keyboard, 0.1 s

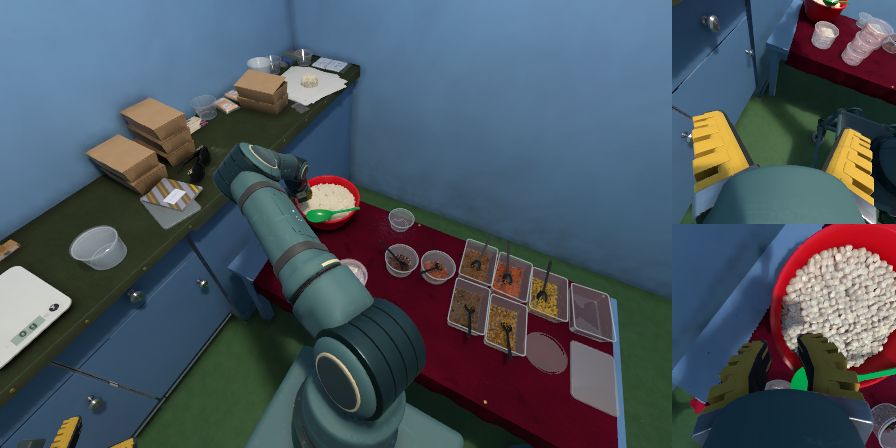R -131 757 731, -3 96 29, 92 -9 38, 32. L -426 669 42, 22 59 78, 96 -2 -26, 87. Camera 916, 0 78 63, 100 0 0

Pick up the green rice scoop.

R> d8 r4 s1 k1 q5 j4 x2
